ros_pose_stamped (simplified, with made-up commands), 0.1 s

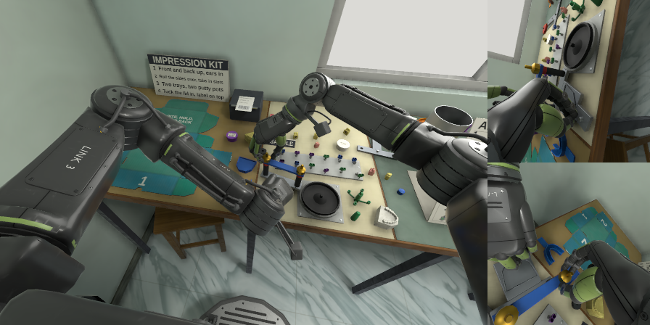R 511 18 95, 1 -1 -100, -30 95 -1, 20, tips 15 29 124, 24 64 126, 6 64 125, -10 40 66, -21 39 60. L 405 -3 27, 28 32 -90, -77 64 -2, 0, tips 11 -39 122, 22 -43 120, 7 -52 124, -10 -41 61, -22 -40 55. Base. Camera 98 14 560, 63 11 -77, 17 -98 0
right_pose: {position: {x: 0.5107, y: 0.0176, z: 0.0952}, orientation: {x: -0.154, y: 0.988, z: -0.006, w: 0.003}}
right_gripper: {position: 0.0196}
right_thumb: {thumb_x: 0.0146, thumb_y: 0.0293, thumb_z: 0.1241}
right_index: {index_x: 0.0239, index_y: 0.0642, index_z: 0.1259}
right_middle: {middle_x: 0.0060, middle_y: 0.0636, middle_z: 0.1253}
right_ring: {ring_x: -0.0100, ring_y: 0.0405, ring_z: 0.0662}
right_little: {little_x: -0.0214, little_y: 0.0394, little_z: 0.0597}
left_pose: {position: {x: 0.4053, y: -0.0027, z: 0.0268}, orientation: {x: -0.416, y: 0.883, z: 0.084, w: 0.201}}
left_gripper: {position: 0.0000}
left_thumb: {thumb_x: 0.0106, thumb_y: -0.0394, thumb_z: 0.1225}
left_index: {index_x: 0.0222, index_y: -0.0430, index_z: 0.1205}
left_middle: {middle_x: 0.0065, middle_y: -0.0521, middle_z: 0.1240}
left_ring: {ring_x: -0.0096, ring_y: -0.0411, ring_z: 0.0605}
left_little: {little_x: -0.0215, little_y: -0.0404, little_z: 0.0545}
base: {forward: 0.0000, left: 0.0000, turn_left: 0.000}

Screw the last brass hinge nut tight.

right_pose: {position: {x: 0.5109, y: 0.0162, z: 0.0950}, orientation: {x: 0.042, y: 0.999, z: -0.006, w: 0.001}}
right_gripper: {position: 0.0032}
right_thumb: {thumb_x: 0.0156, thumb_y: 0.0393, thumb_z: 0.1211}
right_index: {index_x: 0.0229, index_y: 0.0582, index_z: 0.1239}
right_middle: {middle_x: 0.0060, middle_y: 0.0606, middle_z: 0.1233}
right_ring: {ring_x: -0.0100, ring_y: 0.0405, ring_z: 0.0632}
right_little: {little_x: -0.0214, little_y: 0.0394, little_z: 0.0567}
left_pose: {position: {x: 0.4024, y: 0.0012, z: 0.0157}, orientation: {x: -0.415, y: 0.883, z: 0.092, w: 0.200}}
left_thumb: {thumb_x: 0.0128, thumb_y: -0.0425, thumb_z: 0.1217}
left_index: {index_x: 0.0263, index_y: -0.0539, index_z: 0.1256}
left_middle: {middle_x: 0.0063, middle_y: -0.0510, middle_z: 0.1239}
left_ring: {ring_x: -0.0097, ring_y: -0.0413, ring_z: 0.0605}
left_little: {little_x: -0.0208, little_y: -0.0403, little_z: 0.0543}
